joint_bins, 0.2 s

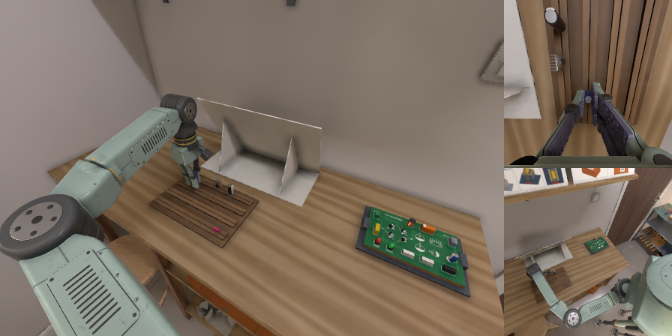R joints -60 96 83 81 85 97 98, 781 194 61, 1 0 -100, -87 50 -1, 11. Torso joints 618. Base. Camera 242 1 540, 78 1 -62, 1 -100 0

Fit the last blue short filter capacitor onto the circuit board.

123 133 123 152 120 131 74 0 128 128 128 128
